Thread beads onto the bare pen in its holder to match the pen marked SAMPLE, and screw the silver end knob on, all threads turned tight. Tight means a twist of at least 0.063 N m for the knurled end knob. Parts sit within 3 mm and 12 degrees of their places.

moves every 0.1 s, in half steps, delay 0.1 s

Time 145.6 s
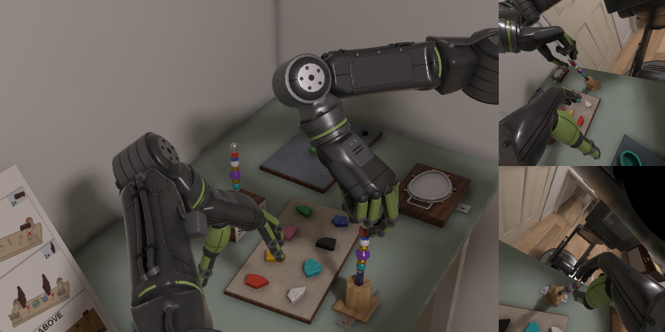C535 R538656435500600500577500437020t515529624i523564625m506565625r490540566l478539560e587612468 L494663423501600500410501456096t515512623i521394624m504394625r487393622l472396602e489630346

hold
Rt500504500i500495500m500495500
Rt500504500i500495500m500495500
Rt500501500i500499500m500499500
Rt501509497i499495498m500496498r500500499l501500499
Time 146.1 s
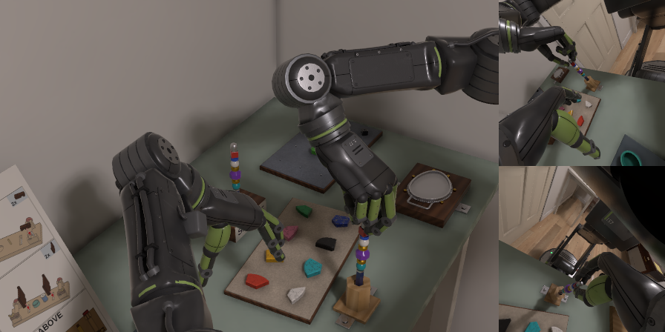C535 R538656435500600500577500436008t515535624i523558626m507559625r490540566l478539560e587612468 L494663423501600500410501456096t515512623i521394624m504394625r487393622l472396602e489630346

Rt502517494i499492497m499493496r500500497l501500497
Rt502517494m499492497
R502498499500518500500t502518493i498491496m499491496r500500497
R502498499500542500500t501516494r500500497l500500498
R503498501500568500500t501515494i498492497m500491496l500500498e545500530
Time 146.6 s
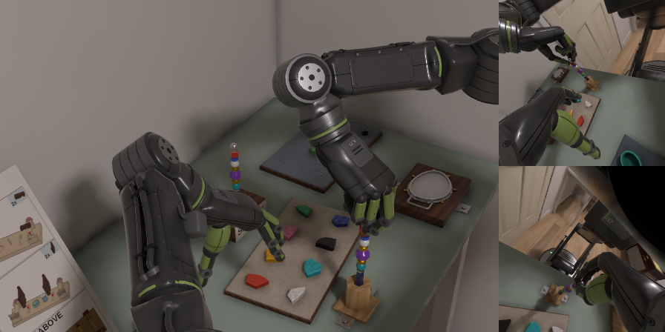C535 R538656435500600500571500429001t516540623i523554624m506557625r491540563l479539557e590613470 L494663423501600500410501456096t515512623i521394624m504394625r487393622l472396602e489630346

R504496502500590500500t501514495i499494498r500500497l501501498
R506496501500600500500t501513495r500500497l501501498e579494542
R504496500500602500500t501510497i499496499m500493497l500501498
R503496501500602500500m500494498r499501497l500500498
R502498499500604500500t501509497m500494497l500500498e587482525
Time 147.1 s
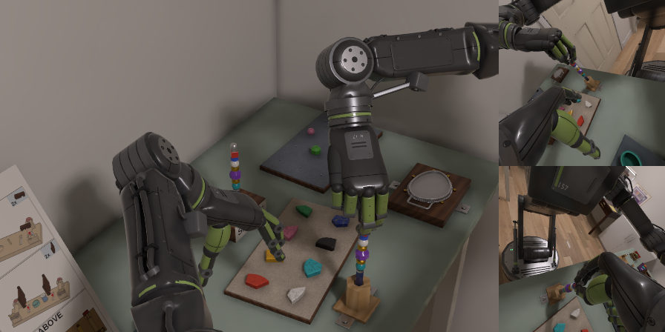C535 R538656435501600501493501400002t515539624i524554625m506557625r491540559l479540553e610611480 L494663423501600500410501456096t515512623i521394624m504394625r487393622l472396602e489630346

R502498499498602501500t501508497i499496498l500501498
R503498498498598501500t501507498i499497499m500495498r500501499e573460506
R503498498500592500500t501506498r500502499l500501499e555442493
R502498499501584502500t501507498m500495498e536432482
R501498497501578502500
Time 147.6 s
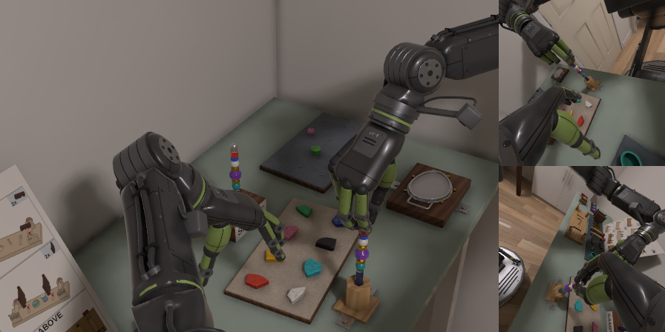C535 R538656435501600500422501438003t515538624i524555625m506557625r490541556l478541551e625602481 L494663423501600500410501456096t515512623i521394624m504394625r487393622l472396602e490630346

R502498496500574500500m499494498r500501499
R502500499499574498500
R503500501499576498500t501507498e481468481
R502500499502580499500t501506498m500495498
R502500499500586500500t501505499r499500500
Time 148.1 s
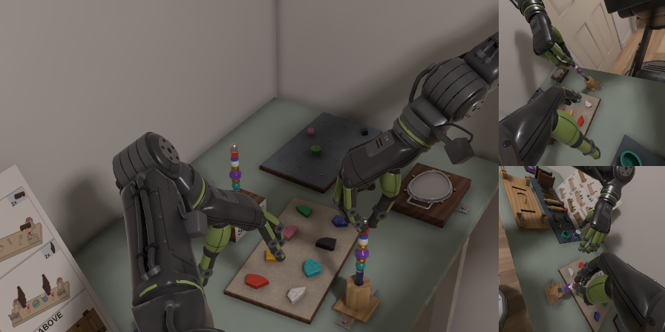C535 R539656435501600499400501503002t515539624i523555625m506557625r490543556l478542551e626588475 L494663423501600500410501456096t515512623i521394624m504394625r487393622l472396602e490630346

R503500501500594500500t501503499i500497499m500496498r500500501l500500501
R503500501502600499500r500500502
R503500501501602497500t500504499m500497499l501499502e413458435
R504500500499604498500i499497499m500498499r500500502
R504500500500604500500
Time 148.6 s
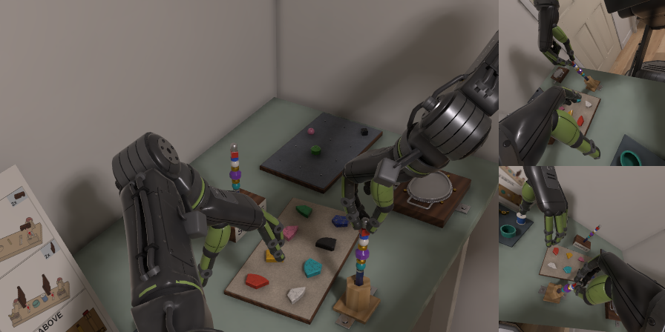C535 R538656435500600499447501585003t515537624i524555625m506555625r490543557l478541552e604576459 L494663423501600500410501456096t515512623i521394624m504394625r487393622l472396602e490630346

R503500501502602499500e428492439
R503500501501602497500
R502500499499600498500m500499500
R502500499500586500500i499499500
R503498501500570500500t501504499r500499501l500500501
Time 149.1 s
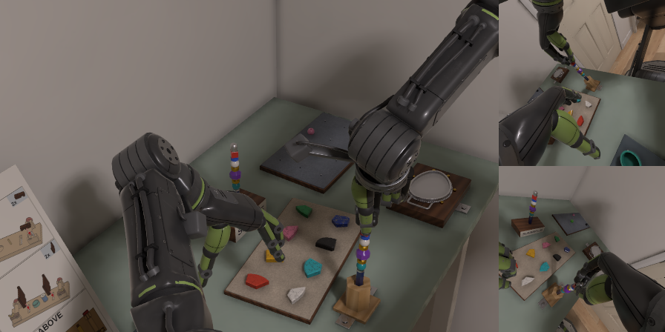C535 R538656435500600499538501593003t514537624i524554625m506556625r490542558l479541553e587577447 L494663423501600500410501456096t515512623i521394624m504394625r487393622l472396602e490630346

R503500501500542500500
Rt502503499m500499499
R504500500500502500500r500500502l500499501
Rt502502499i500499499l500499502
Rt501504499
